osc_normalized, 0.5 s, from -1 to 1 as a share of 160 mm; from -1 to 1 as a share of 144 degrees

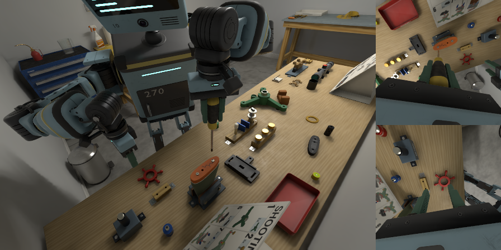R 455 -190 181, -1 0 -100, -90 -43 1, 46. L 536 73 337, -1 -1 -100, -19 -98 1, 29. Base. Camera 867 -66 619, -75 16 -65, 28 95 -9

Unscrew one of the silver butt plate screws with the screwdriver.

[0.000, 0.000, 0.000, 0.000, 0.000, 0.000, 0.16, 0.028, 0.013, -0.227, 0.000, 0.000, 0.000, 1.00, 0.000, 0.000, 0.000]
